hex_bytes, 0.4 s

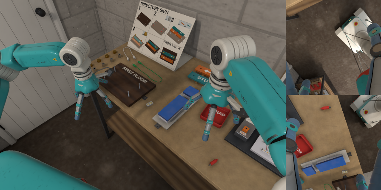R 177 448 332, 0 100 0, -92 0 39, 126, tips 0 -73 123, 96 0 109, 0 72 123, -96 0 109. L -215 510 458, 0 100 0, 92 0 -39, 126, tips 0 73 123, 96 0 108, 0 -73 123, -96 0 108. Base. Camera 704, -4 73 68, 100 5 0

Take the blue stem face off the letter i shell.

8128007F88008008000008008008008008008008008008008008008007EF8007F88008008000008008008008008008008008008008008008009047FD7BF
